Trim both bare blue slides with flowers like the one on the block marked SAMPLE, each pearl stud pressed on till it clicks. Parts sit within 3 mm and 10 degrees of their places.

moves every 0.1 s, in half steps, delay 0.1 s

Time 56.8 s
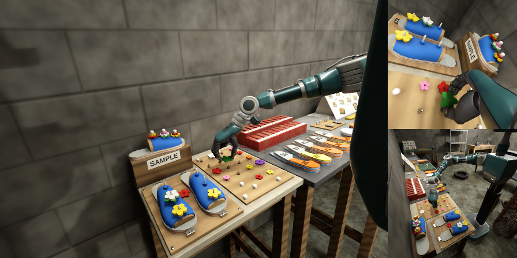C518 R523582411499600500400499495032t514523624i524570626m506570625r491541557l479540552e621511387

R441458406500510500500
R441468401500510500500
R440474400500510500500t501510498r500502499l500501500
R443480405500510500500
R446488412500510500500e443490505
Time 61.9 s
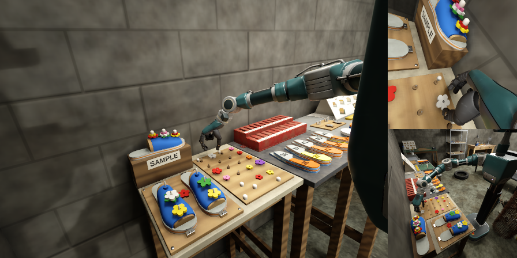C518 R512587442500600499405501531041t515519624i524575626m506575625r490540566l479539560e599517388

hold
hold
hold
R498508496
R496518495
R498524495
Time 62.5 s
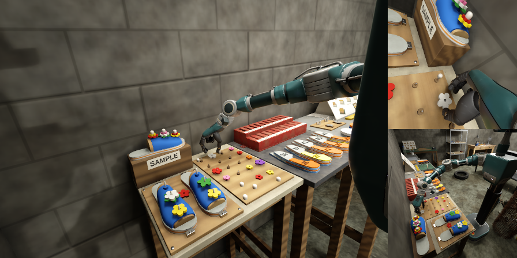C518 R512590443500600500405500532041t515519624i524575626m506575625r490540566l479539560e598518388

R498522495
R500516496
R498508496
hold
R498500496
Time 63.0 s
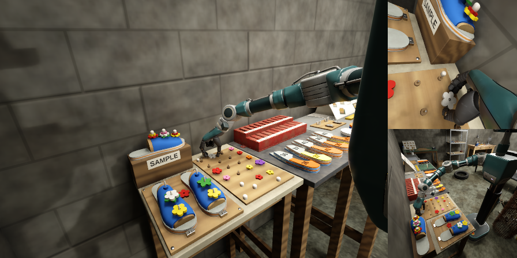C518 R512595442500600499405500532041t515519624i524575626m506575625r490540566l479539560e596521387

hold
Rt500506500i500494500m500494500
Rt500511500i500488500m500489500
Rt500512500i500488500m500488500
Rt500503499i500499499m500499499
Rt501508498i499499499m500499498r500501498l500501498
Rt501511496i499498498m500498497r500500497l501500497
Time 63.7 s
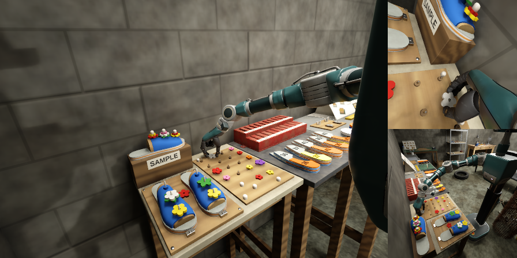C518 R511595442500600500405500532030t515523625i524568626m506568626r490540566l479539560e596522387

Rt501510498
Rt501510498i499494499m500494499r500500497l501500497
Rm500494499r500500497
Rl500500498
R501498497r500500497l500500498
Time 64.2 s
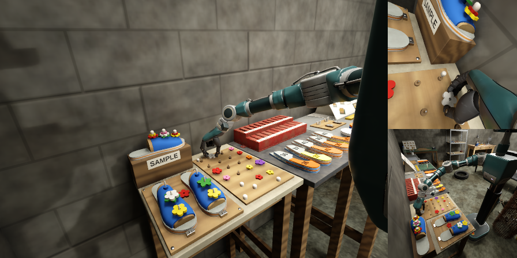C518 R512595442500600499405500532029t515525624i524569626m506569625r491540562l479539556e596522387

R500488496500498500500
R500470496r500501497l500501498
R497450484500490500500
R495438463500482500500
R488436438500472500500r499501499l500501499e528466505
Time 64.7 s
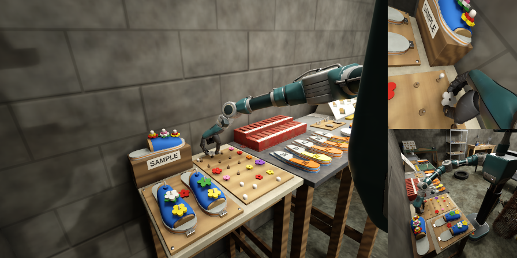C518 R512591442500600499405500531029t515525624i523569626m506568625r491540558l479540553e598519388

R487444416500468500500e527466508
R483454402500466500500
R483462396500466500500t500510498r500501499l500501499
R482466394498466501500
R482474390497464499500
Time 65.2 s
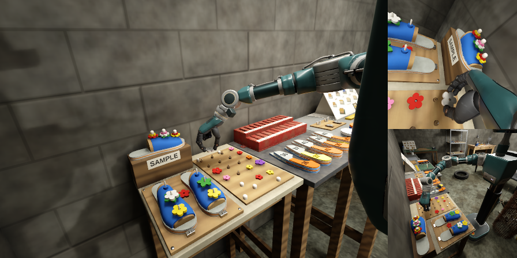C518 R509578424500600500400500505029t515525624i523569626m506568625r490541557l478541552e606511389

R482478390497464499500r500501499e498490501
R480480391500464500500
R480482391500466500500
R481488388498466501500
R482492394498468501500e478502501
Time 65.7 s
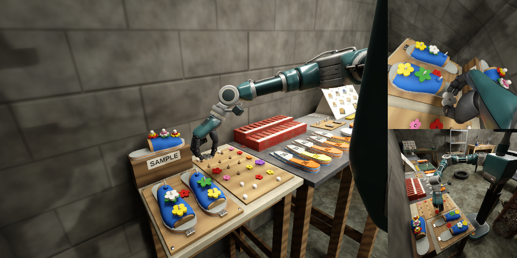C518 R504571394500600500404500472029t515525624i523569626m506568625r490543556l478542551e606509389

R484498404499470498500e474502501
R487506427499476498500e476506500
R493518455498486501500e482512499
R497522479498494501500e493514499
hold
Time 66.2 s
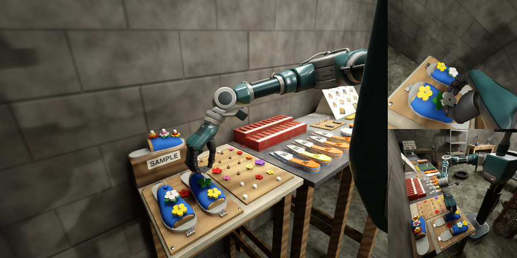C518 R501572374500600500413500451029t515525624i523569626m506568625r490543556l478542551e601510389

R498502496
hold
hold
R499502498
R499506498
R497510499
